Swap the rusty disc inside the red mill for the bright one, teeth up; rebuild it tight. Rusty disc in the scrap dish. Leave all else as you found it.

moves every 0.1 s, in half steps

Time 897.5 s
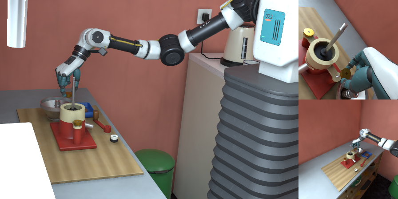C520 R435644653500600500430500429013t515527624i515564626m507545562r490543556l478541551e530602682

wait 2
R504496500
R506496499
hold
R504494500
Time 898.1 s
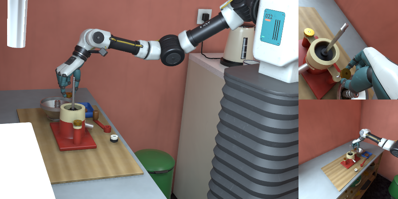C520 R436644653500600500430500429013t515527624i515564626m507545562r490543556l478541551e530602682

hold
hold
R502502499t502517495i503483494
R502510499t503521494i504479493
R502516499t503521493i504479492
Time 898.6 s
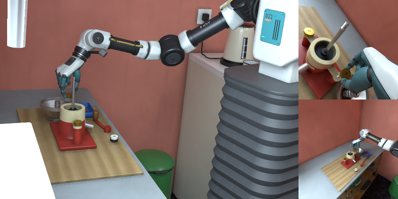C520 R436646653500600500430500429012t515527624i516564626m507545562r490543556l478541551e530602682

R502518499
R502520499
R502520499
R502518499
